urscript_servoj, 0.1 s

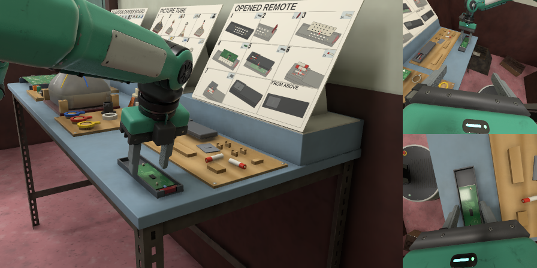R joints 84 54 -99 97 -78 65 -60, 585 -261 29, -5 34 -94, 99 13 0, 51. L joints 34 35 -21 144 -106 85 2, 412 81 243, 29 -76 -58, -94 -33 -4, 110. Torso joints 550. Camera 397 -886 292, 41 86 -30, 90 -43 0
servoj([1.4582, 0.9469, -1.7334, 1.6885, -1.3611, 1.1393, -1.0487]) # right
rq_move(136) # right
servoj([0.5964, 0.6105, -0.3632, 2.5119, -1.8503, 1.4776, 0.0318]) # left
rq_move(0) # left
set_torso([0.550])

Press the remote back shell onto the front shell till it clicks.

servoj([1.4688, 0.9496, -1.7274, 1.6946, -1.3562, 1.1522, -1.0429]) # right
rq_move(122) # right
